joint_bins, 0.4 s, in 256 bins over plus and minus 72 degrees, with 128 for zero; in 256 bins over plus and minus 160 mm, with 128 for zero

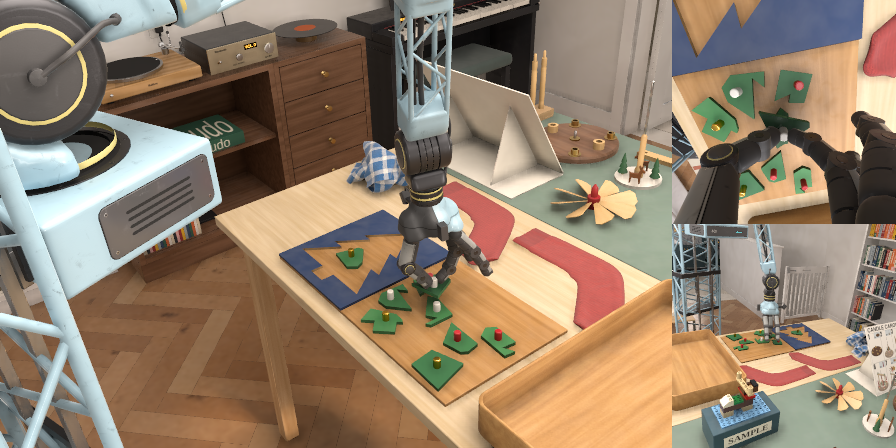R joints 18 73 11 99 -65 14 83, 669 -99 80, 4 -4 -100, 83 -56 5, 7, tips 0 -16 174, 30 96 176, 0 14 177, -30 99 175. Torso joints 851. Camera -253 -632 861, 66 55 -52, 59 -80 -9

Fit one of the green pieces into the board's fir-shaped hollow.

127 129 135 132 108 130 91 0 128 128 128 128 128 128 128 128 128 128 128 128 128
